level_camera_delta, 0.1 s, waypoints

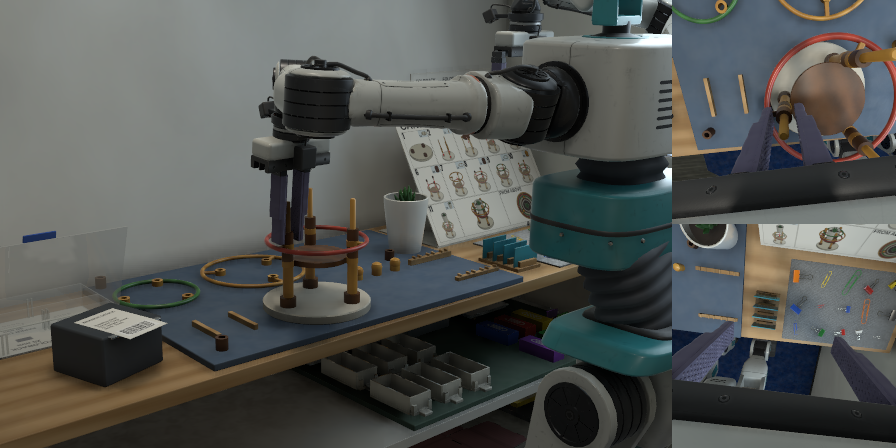R 378 248 1894, 0 100 0, 78 0 63, 128. L -79 398 1493, -6 100 7, 75 0 67, 28. Base. Camera 552, 0 25 97, 100 0 0

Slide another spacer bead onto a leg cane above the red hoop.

R500500500 L500500500500502500504 B500500500
